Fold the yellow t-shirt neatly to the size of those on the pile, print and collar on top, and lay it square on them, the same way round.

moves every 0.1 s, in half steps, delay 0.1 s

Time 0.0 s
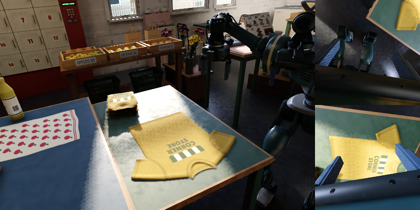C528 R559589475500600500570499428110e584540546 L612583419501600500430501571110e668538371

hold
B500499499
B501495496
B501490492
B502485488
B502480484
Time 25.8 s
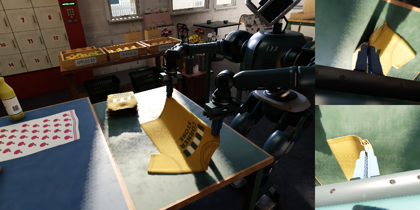C528 R508626501488599495589513543004e533581577 L550626415488599494411487457005e624558387

R530526515494500509500 L532528516496500510500
R530528515497500508500 L530526515496500510500
R530526515497500508500 L530526513495500507500
R532526516496500510500 L532528514495500507500e516504493
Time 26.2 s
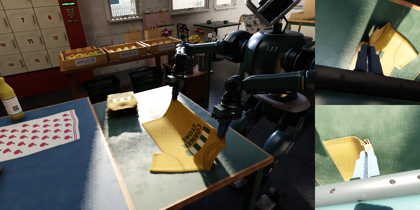C528 R514631504482598491588520543004e536582584 L556631418482598491412480458005e629560384

R532528516496500510500 L532526516496500510500e517504493
R532526516494500509500 L532526516496500510500
R530526515494500509500 L530526513494500509500
R530526515496500510500 L532528514494500509500
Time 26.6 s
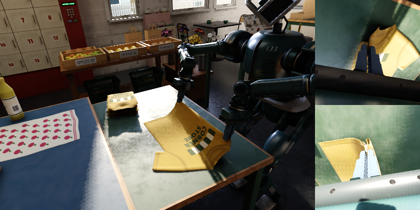C528 R522638508474596488586528542004e539585590 L564637421474596488414471458005e633562383

R532528516496500510500 L532528514496500510500
R532528516496500510500 L532526514497500508500
R530526515496502510500 L530526515494500509500
R530526515494502509500 L532528516494500509500
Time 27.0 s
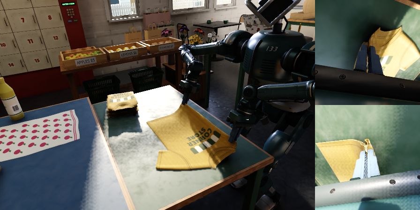C528 R529644512467593485584536541004e542588595 L571643425468593485416464460005e636565381

R532526516494500509500 L532526516496500510500
R532526516496500510500 L532526516496500510500e500518500
R528522513497500508500 L528524513497500508500
R524522512497500508500 L524520512497500508500
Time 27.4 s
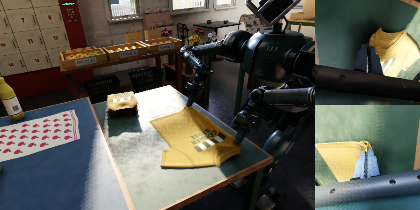C528 R535649514462590482582543539004e545591599 L577648428462591482418458461005e637570380

R521518510497500508500 L521518510497498506500
R517514509497500506500 L519516507497500504500
R513510506 L513512506497500504500
R510508504500500502500 L510508504
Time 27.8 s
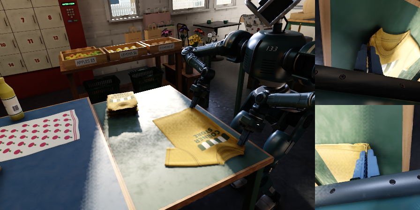C528 R541653517456587479579548538004e547594601 L582653430457588479421452462005e637574380

R504504503 L506504503500500502500
hold
hold
hold
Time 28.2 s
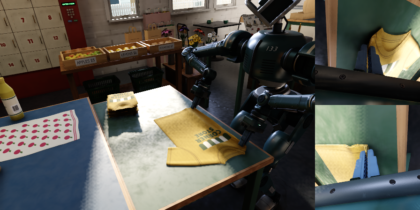C528 R542654518455587479578549538004e547595601 L584654431455587479422450462005e637576380

hold
R500500500500500500510 L500500500500500500503
R500500500500500500505
R500500500500500500506 L500500500498500500506
hold
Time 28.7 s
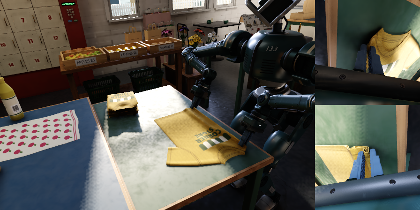C528 R542654518456587479578549538008e547595601 L584654431455587479422451462011e637576380

L500500500
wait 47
R502500500500500500506 L500500500500500500506
hold
L502498500
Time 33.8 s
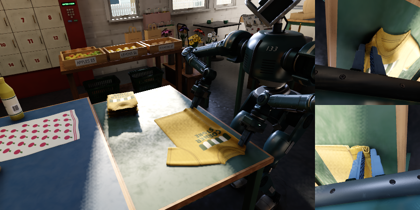C528 R542654518456587479578549538018e547595601 L584654431455587478422450463015e636576380

hold
R500498500
R502496502500500498500 L502498500502500498500
R504492503503500496500 L504494503503500494500
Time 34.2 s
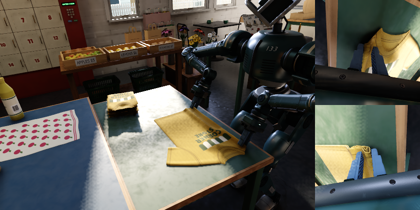C528 R542654518456587479578549538018e547595601 L584654431455587478422450462018e636576380

R506490501503500494500 L504490503503500494500
R506486501503500492504 L504484503503500492504
R504480503506500491500 L504480501504500490500
R503476505506500489503 L504476503506500489506
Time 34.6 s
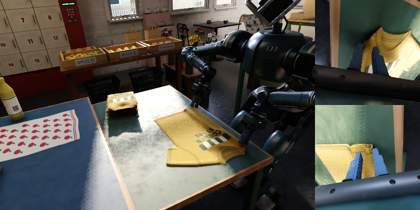C528 R543652518459589481580545539022e547593601 L585652432459589480420455461020e637574380

R504472503506500487500 L504472503506500487500
R498466500507500485506 L498464500507500485506
R487460494509500481500 L487458492509500481500e508458501
R474452487510500479506 L474452485510500479505
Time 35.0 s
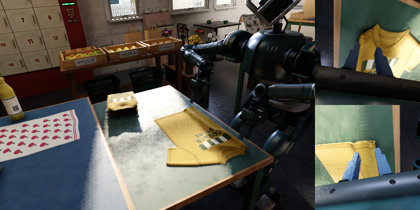C528 R543644518470594486585533541031e545589600 L585644432470594485415467459032e639568380

R463452481510500479500 L461450481510500479500
R457460478510500479503e476474463 L457460480510500479504
R455474476509500481500 L455474480509500481500
R457488478506500487500 L455490480509500485500
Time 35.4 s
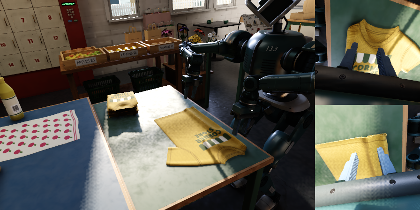C528 R534635514485599493589516542041e541584594 L576635427485599492411483457041e638560381

R457498478504500490500 L457498478506500491500
R455500480503500494504 L457502478503500494504
R453502478503500494500 L453502478503500494500
R452502475503500494500 L453502478503500494500e467496515
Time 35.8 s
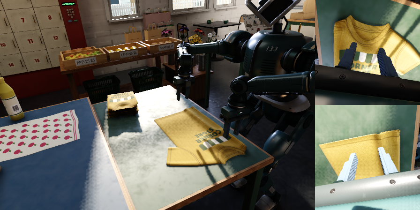C528 R525634510492600497590508543045e537583587 L566634423492600496410492457045e632560383

R450504475503500494500 L452504475501500494500e465498516
R451504477503500494504 L450504475501500494504
R449506477503500494500 L452506475503500494500
R453506478501500496500 L455506478503500496500
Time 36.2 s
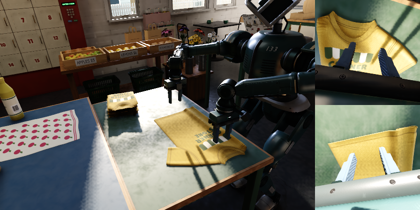C528 R514635504497600499590503543049e534583579 L555635417497600498410497457049e624561387

R461506481501500496500 L461506481503500496500
R468506484 L468506484
R476504488500500498500 L476506488500500498500
R485502491 L485504493
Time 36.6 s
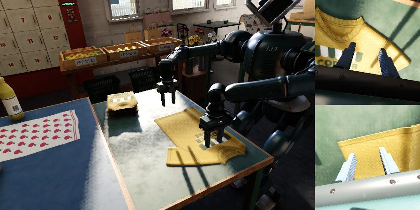C528 R505636500500600500590500543049e533584571 L547636413500600500410500457049e617563390

hold
L498500500
R500500500
hold
R500504500 L500504500
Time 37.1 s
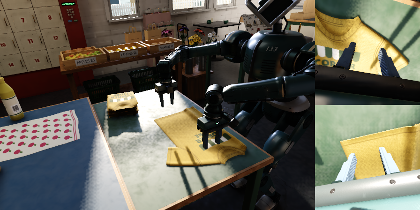C528 R504637500501600500590500543049e532584569 L546637413500600500410500457049e615564391

R500514500 L500512498
R500524500 L500524498
R500534498 L500534500
R498540498 L498538500
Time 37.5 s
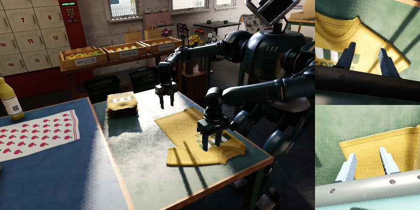C528 R504640500501600500590499543049e532585569 L546640413500600500410500457049e615566391

R498544498e501512494 L498540500
R500544498500500500497 L500542500500500500497
R500542498 L500542500
R500540500 L498538500
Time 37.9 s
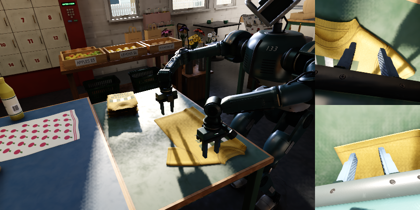C528 R504649499501600500590499543046e533589568 L546648413500600500410500457047e614570392

R498530500 L498530500
R500522500 L500520500
hold
L500502500
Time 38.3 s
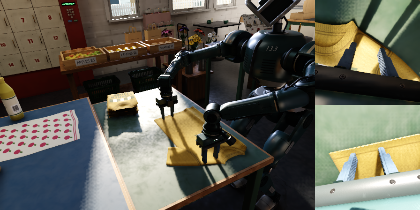C528 R504656499501600500590499543046e533592568 L545655413500600500410500457046e613573392

R500498498500500500497
R500500500500500500496
R500500500 L500500500500500500497
R500500500500500500503
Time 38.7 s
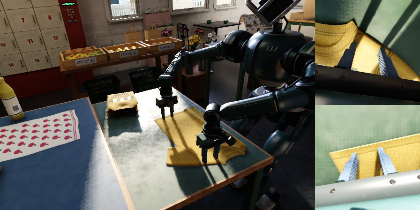C528 R504656499501600500590499543042e533592568 L545655413500600500410500457046e613573392

hold
hold
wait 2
R500502500 L500502500500500500503
R500506500 L500504500
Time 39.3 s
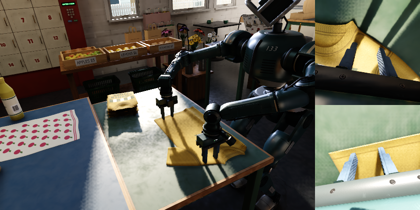C528 R504656499501600500590499543045e533592567 L545655413500600500410500457043e613573392

R500508500 L500506500
R500508500 L500508500500500498497
R500508500 L500508500
L500508500500500500500
